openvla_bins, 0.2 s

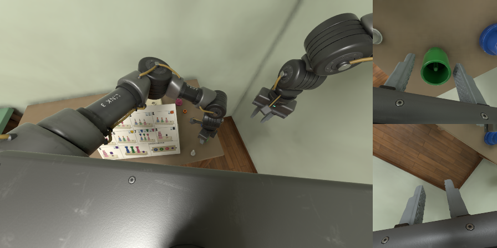R 290 -26 500, 0 47 88, -82 -51 27, 31. L 106 75 701, 0 48 88, 58 -72 39, 60. Camera 1540, 0 -47 -88

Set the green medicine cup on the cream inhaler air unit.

128 128 128 128 128 128 72 128 128 128 128 128 128 80
